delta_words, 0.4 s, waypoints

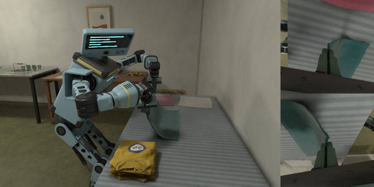R 41 451 1105, 8 85 52, -100 10 0, 3. L 109 450 1533, 1 100 0, 99 -1 -15, 3. Base. Camera 1388, 0 29 96, 100 1 0

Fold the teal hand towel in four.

R right 25 down 2 near 6 cw 3 tipleft 2 close 3 L right 30 down 3 near 4 tipaway 0 close 3 B500500500
